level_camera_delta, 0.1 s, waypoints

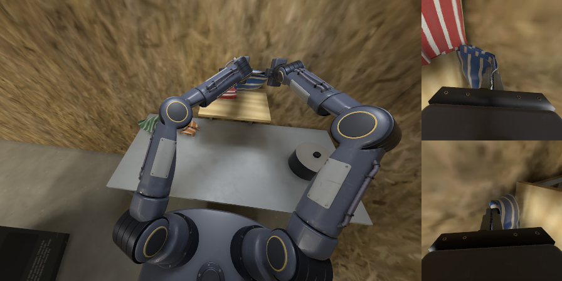R 295 356 715, 0 44 90, -6 90 -44, 2. L 169 355 734, 24 44 87, 6 -90 44, 3. Base. Head 8 52. Camera 790, 0 79 61, 100 0 0

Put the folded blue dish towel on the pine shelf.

R502502509499500500498 L501502509500500500498 B500499500 E499500
